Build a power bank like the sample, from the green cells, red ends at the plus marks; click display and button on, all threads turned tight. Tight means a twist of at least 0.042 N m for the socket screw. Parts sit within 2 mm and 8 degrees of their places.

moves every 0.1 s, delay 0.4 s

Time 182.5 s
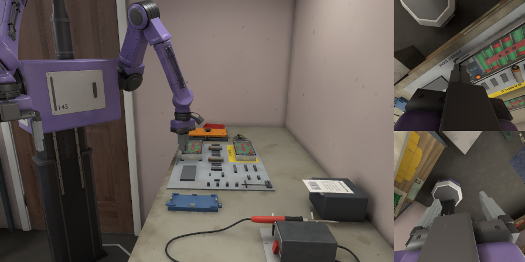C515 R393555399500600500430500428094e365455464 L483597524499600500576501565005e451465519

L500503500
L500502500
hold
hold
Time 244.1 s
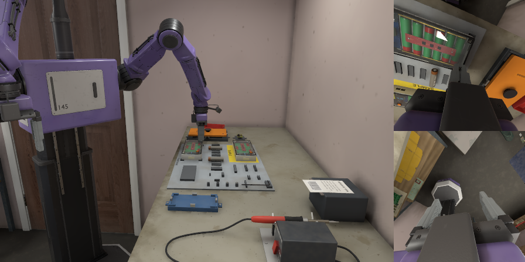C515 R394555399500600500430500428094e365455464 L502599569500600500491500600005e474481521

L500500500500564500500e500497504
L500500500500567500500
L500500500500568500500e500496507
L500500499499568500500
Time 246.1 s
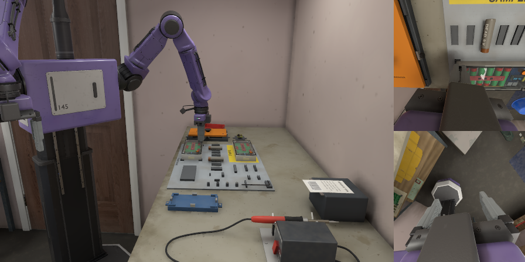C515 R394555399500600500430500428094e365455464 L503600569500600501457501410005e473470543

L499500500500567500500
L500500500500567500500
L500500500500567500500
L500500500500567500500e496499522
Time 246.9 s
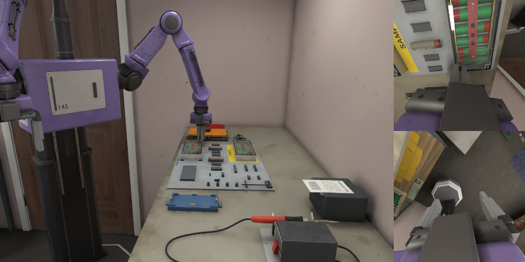C515 R393555399500600500430500428094e365455464 L502600569500600500414500552005e470468561

L500500500500567500500
L500500500500555500500
L500500500500533500500
hold
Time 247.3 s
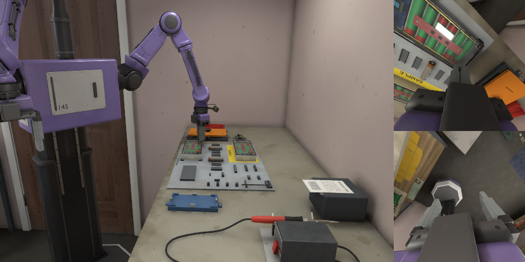C515 R394555399500600500430500428094e365455464 L502600569500600500480500598006e468468569

hold
hold
L500500500500500500510
L500500500500500500508
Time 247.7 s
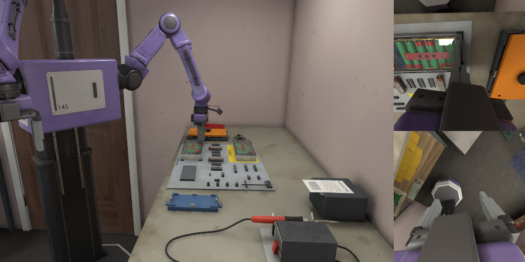C515 R393555399500600500430500428094e365455464 L502600569500600500530500596005e467469575

hold
hold
L500500500500498500500
L499498500500492500500
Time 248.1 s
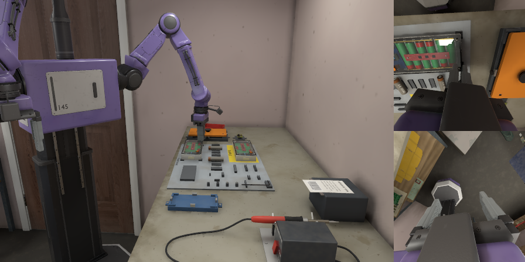C515 R393555399500600500430500428094e365455464 L502599569500600500530500595013e467469575

L499496500500485500500
L500495500500480500500
L500493500500479500500
L500487499500484500500
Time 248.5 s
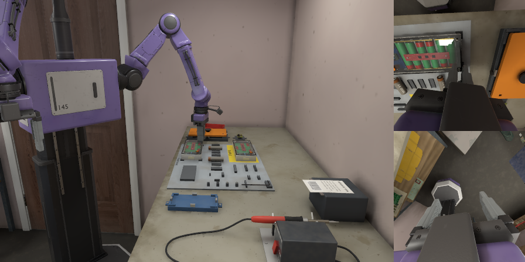C515 R394555399500600500430500428094e365455464 L502599569500600500527500596013e467469575

L501481496500490500500
L503480486500489500500e488487486
L504483475500483500500e494489475
L507489460500472500500e502493462
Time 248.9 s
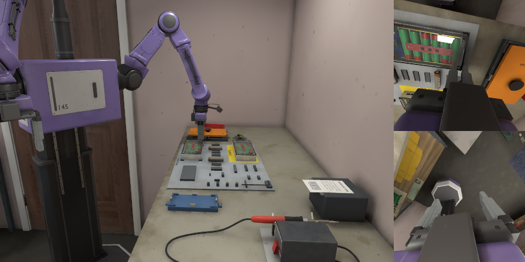C515 R394555399500600500430500428094e365455464 L502597569500600500504500600013e465467573

L510495449500464500500e506497453
L512499441500459500500e508501447
L512500438500457500500e506504445
L512500437499457500500e502506444
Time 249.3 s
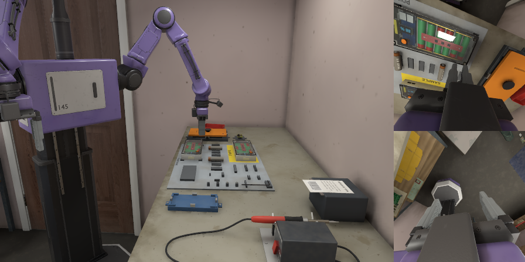C515 R393554399500600500430500428094e365455464 L504591561500600500483500599013e463463565

L512500437499456499500e499509445
L512500437499456499500e495511446
L512500437499456500500e493514447
L512500437499456500500
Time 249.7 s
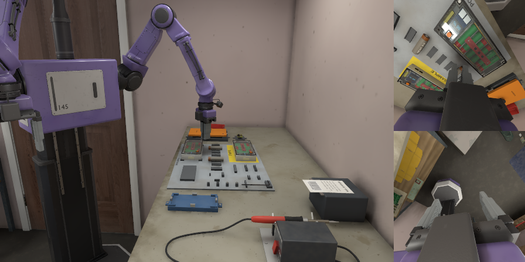C515 R394555399500600500430500428094e365455464 L508590540500600501436499577013e465464545

L512500437499456500500
L512500437500456500500
L512500437500457500500
L512500437500457499500
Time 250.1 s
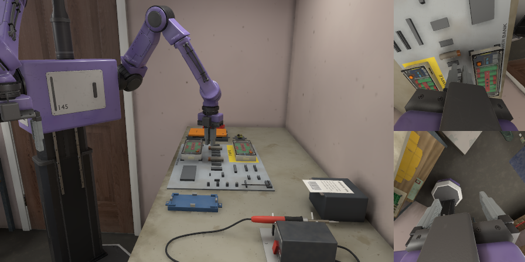C515 R394555399500600500430500428094e365455464 L513590518500600500406500533013e463468525

L512500437499456499500
L512500437499456499500e497528473
L512501439499456500500e504527481
L511504444499460500500e508528486
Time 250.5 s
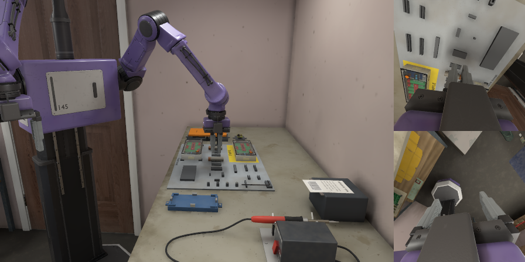C515 R393555399500600500430500428094e365455464 L517590495500600501402500480013e458477509

L510509451499465500500e509530487
L507518465500474499500
L505525478500483499500
L503525490
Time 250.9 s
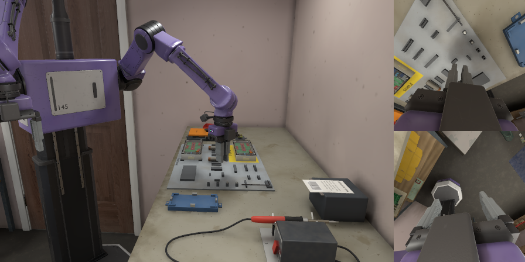C515 R393555399500600500430500428094e365455464 L521591473500600500426500433013e459487501

L502520497
L501511500499499500500
hold
hold
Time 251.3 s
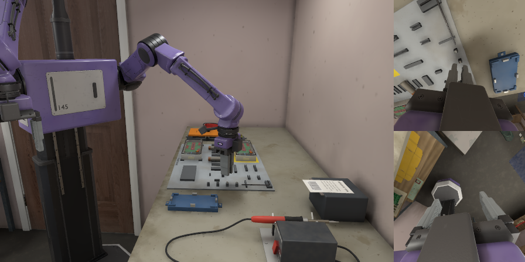C515 R393555399500600500430500428094e365456464 L523598463500600501445501417013e461498497

hold
L500504500
L501508500
L501509500
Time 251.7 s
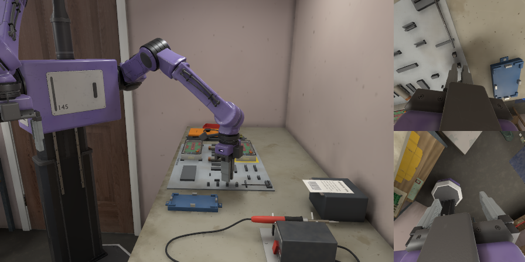C515 R393555399500600500430500428094e365456464 L523601463500600500445500416013e462499497

L500506500
L500503501
hold
hold
L500500500
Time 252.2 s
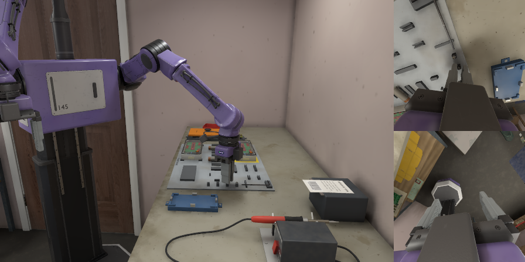C515 R394555399500600500430500428094e365456464 L523604463500600500445500416013e463501496

L500500500500500500487
hold
hold
hold
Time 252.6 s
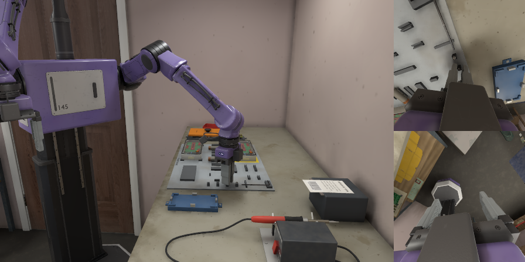C515 R393555399500600500430500428094e365456464 L523604463500600500445500416013e463501497

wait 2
L500491500500499500500
L499481501500497500500
L497470506500490500500e494475507
L494466514500481500500e489468509
L491469524500468500500e490465512
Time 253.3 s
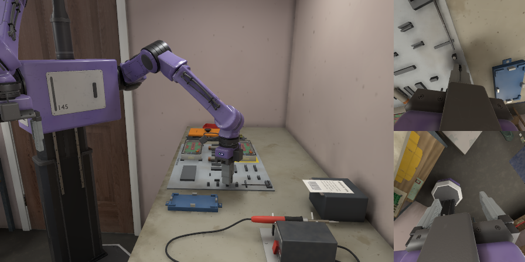C515 R394555399500600500430500428094e365456464 L523604463500600500446500416005e463501497

L488478531501458500500e488468512
L487488535501451501500e491472513
L486495537501449501500e491477511
L486499538500448500500e493479512
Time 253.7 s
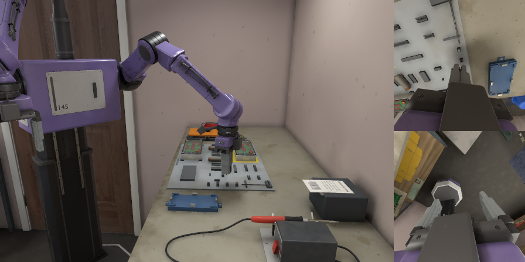C515 R393555399500600500430500428094e365455464 L522593467501600499464500407005e460491499

L486500538500447500500e491482510
L485500538500447500500e493483511
L485500537501447500500e492486508
L485500537501448500500e492487508
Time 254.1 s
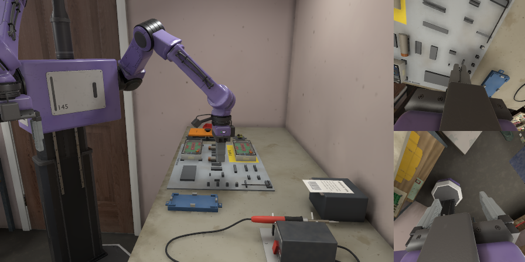C515 R394555399500600500430500428094e365455464 L517590480500600500525500403005e456481504

L486500537500448500500e493487508
L486499537500448500500e493489507
L486500537500447500500e493490506
L486500537500448500500e495490509
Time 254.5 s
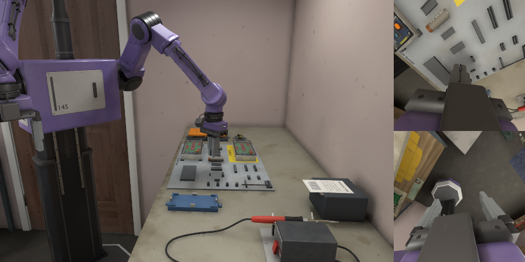C515 R393555399500600500430500428094e365456464 L511590493500600500579500439005e454476507

L486500537500448500500e496491508
L486500537500449501500
L486501536501450501500
L488506530501458500500
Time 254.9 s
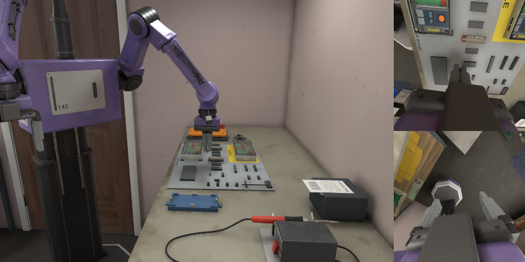C515 R393555399500600500430500428094e365455464 L506590506500600500600500499005e451471510

L491512523501467500500
L495516514500480500500
L497517507500490500500
L499513502
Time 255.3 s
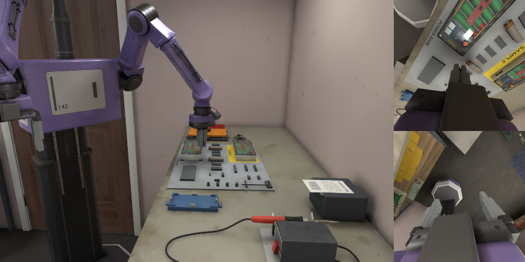C515 R393555399500600500430500428094e365455464 L502590519500600500582500557005e450470512

L499508501
L500503500
hold
L500500499500500500500
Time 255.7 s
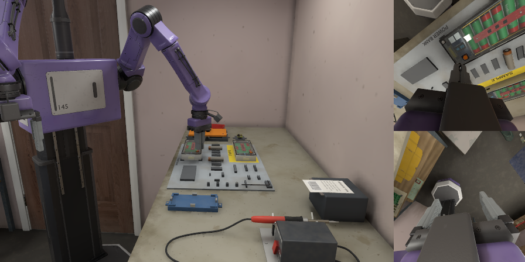C515 R394555399500600500430500428094e365455464 L500596523500600500571500571005e454472512

hold
L500500500
hold
L500501500
L500503500
L500505500
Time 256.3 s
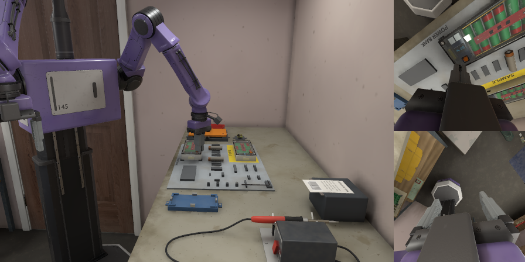C515 R394555399500600500430500428094e365455464 L500597523500600500571500571005e455472512

L500505500
L500505500
hold
L500502500
hold
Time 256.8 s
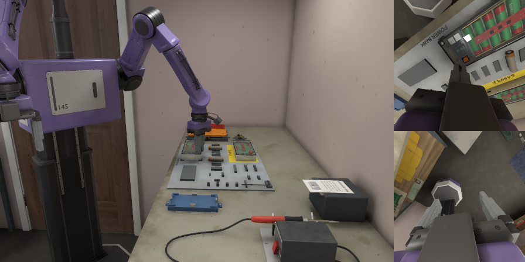C515 R393555399500600500430500428094e365455464 L500598523500600500571500571005e456473512

hold
L500500500500523500500
L500500500500546500500
L500500500500563500500
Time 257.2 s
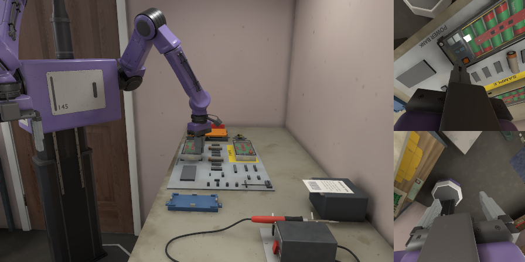C515 R394555399500600500430500428094e365455464 L500599523500600500571500571005e457473512

L500500500500567500500
L500500500499567500500
L500500500499567501500
L500500500500567501500
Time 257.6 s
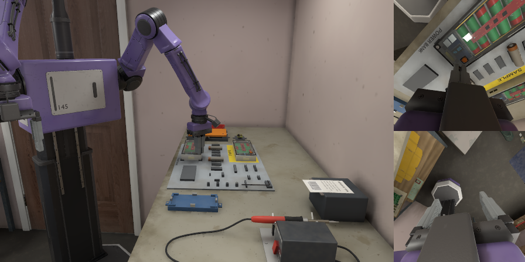C515 R393555399500600500430500428094e365455464 L500599523500600500590500543005e459472515

L500500500500567500500
L500500500500567500500
L500500500499567500500
L499500500500567501500
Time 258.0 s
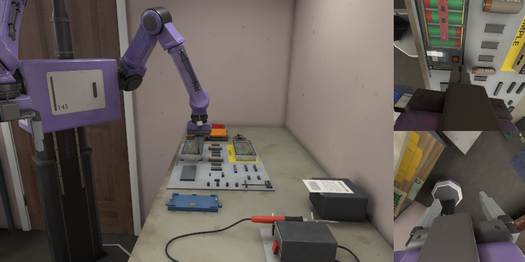C515 R393555399500600500430500428094e365455464 L500599523500600500593500463005e463469524

L499500500500567501500
L500500500500567500500
L500500500500567500500
L500500500500567500500
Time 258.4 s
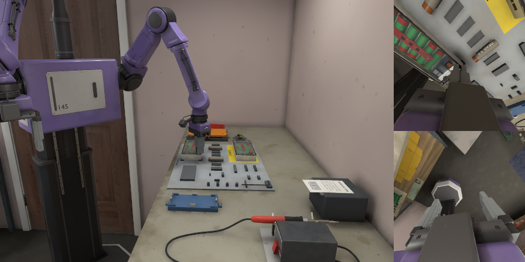C515 R393555399500600500430500428094e365455464 L500599523500600500535500406005e466468532

L500500500500567501500
L500500500500567501500
L500500499500567500500
L500500499499567500500
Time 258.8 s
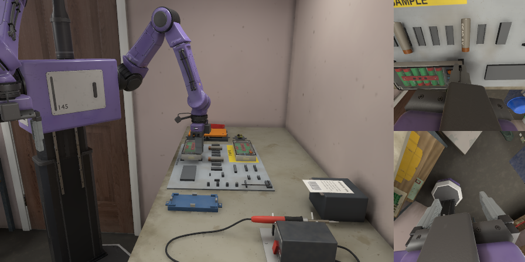C515 R393555399500600500430500428094e365455464 L500599523501600500454501411005e469468539

L499500499499567500500
L500500500500567500500
L500500500500567500500
L500500500500567500500
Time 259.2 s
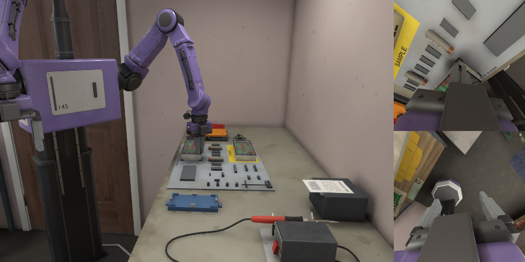C515 R394555399500600500430500428094e365455464 L500599523500600500403500475005e472469549

L500500500500567500500
L500500500500567500500
L500500500500567501500e508523539
L499500500500567501500
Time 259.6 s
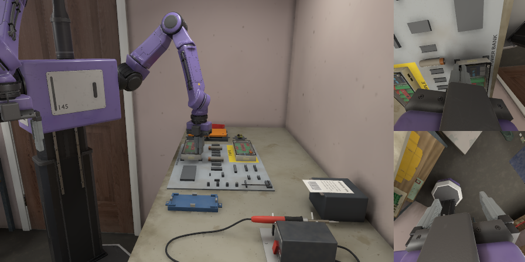C515 R394555399500600500430500428094e365455464 L500599523500600500416500555005e476473560

L499500500500567500500
L499500500499567500500e505525531
L499500500499567500500
L500500500500567501500e504527527
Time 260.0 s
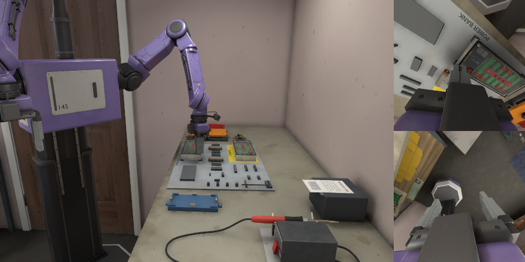C515 R393555399500600500430500428094e365456464 L500599523500600500484500599005e479481573

L500500500500563500500
L500500500500544500500
L499499500500522500510
L499499500500507500507
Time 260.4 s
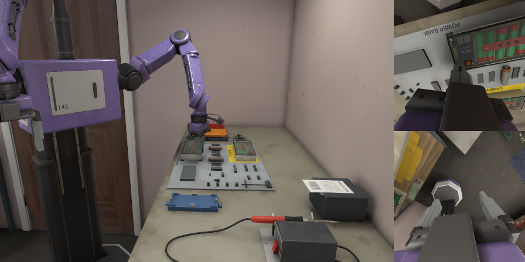C515 R394555399500600500430500428094e365455464 L500599523500600500562500578005e481489583

hold
hold
L500500500500496500500
L500500500500476500500e500494494
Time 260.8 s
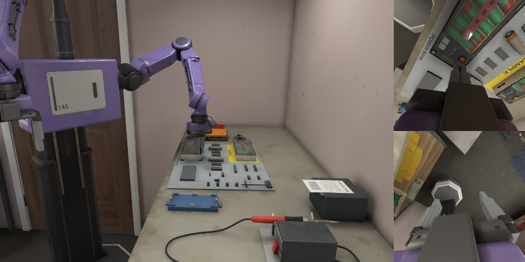C515 R394555399500600500430500428094e365455464 L500599523500600500592500539014e481493587

L500500500500454500500
L500500500500439500500
L500500499500434500500e497477477
L500500499500433500500
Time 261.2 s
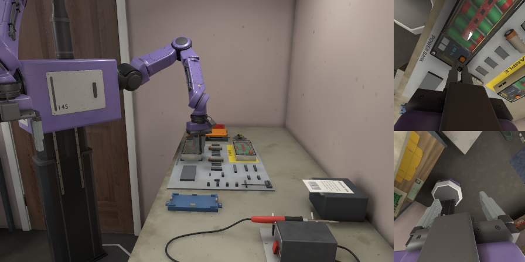C515 R394555399500600500430500428094e365455464 L500599523500600500591500541012e481492586

L500500500500433500500
L500500501500433500500e494476471
L500500500500433500500
L499500500500432500500
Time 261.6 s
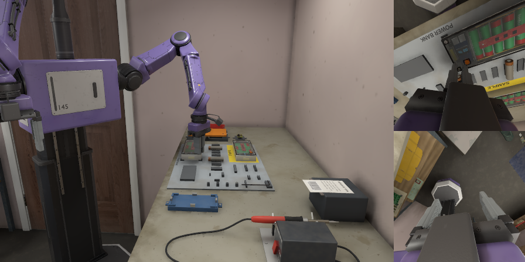C515 R393555399500600500430500428094e365456464 L500599523500600500541500591012e480485578

L500499500500432500500e491480466
L500499500500433500500
L500499500500433500500
L500500500500433500500
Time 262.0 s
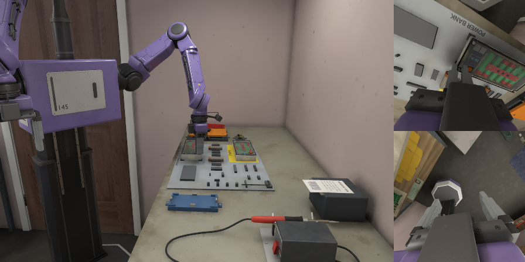C515 R394555399500600500430500428094e365456464 L500599523500600500460500592012e478476567

L500500500500433500500
L500500500501433500500
L500500500501433500500
L500500500500433500500
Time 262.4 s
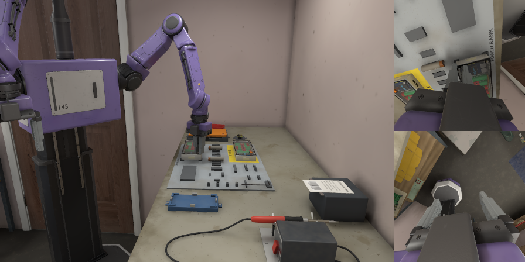C515 R394555399500600500430500428094e365455464 L500599523500600500405500531012e474471554

L500500500500433500500
L500500500500433500500
L500500500500434500500
L499500500500434500500
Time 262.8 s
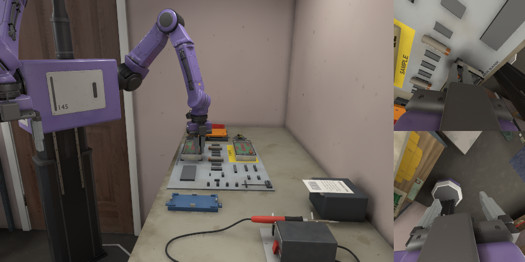C515 R394555399500600500430500428094e365455464 L500599523500600500413500450012e470468543

L499499500500433500500
L499500500500433500500
L500500500500433500500
L500500500500433500500e492503481
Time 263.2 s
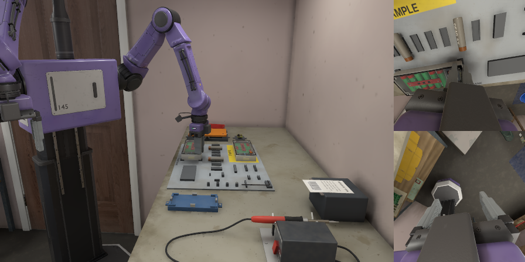C515 R394555399500600500430500428094e365455464 L500599523500600500478500402012e467468535

L500500499500433500500
L500500500500433500500
L500500500500433499500
L500500500500433500500
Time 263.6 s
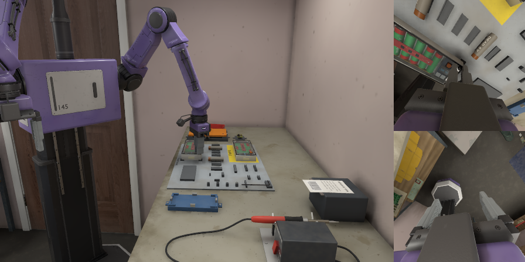C515 R393555399500600500430500428094e365455464 L500599523500600500557500418012e464469527

L500500500500433500500
L500499500500433500500
L500500500501437500500
L500500500500456500500
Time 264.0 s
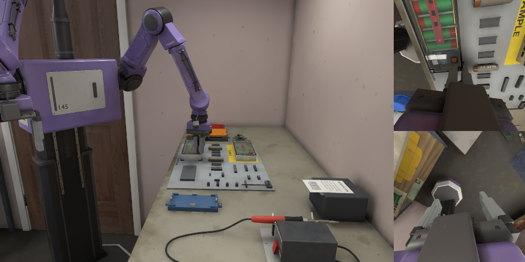C515 R394555399500600500430500428094e365455464 L500599523500600500599500487012e460470519

L500500499500478500500
hold
hold
hold
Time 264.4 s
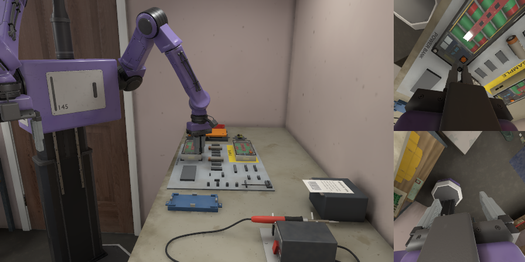C515 R394555399500600500430500428094e365455464 L500599523500600500578500563012e457473512

L500500500500501500488
hold
L499500500500500500500
hold
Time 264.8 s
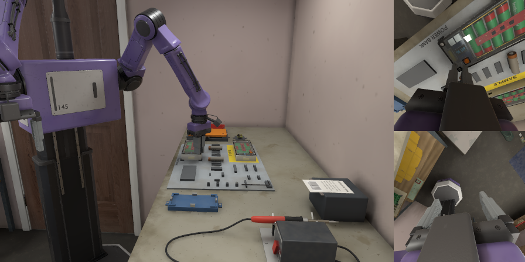C515 R394555399500600500430500428094e365455464 L500599523500600500571501571012e456473512

L499500500500504500500
L499500500500523500500
L499500500500545500500
L499500500500561500500
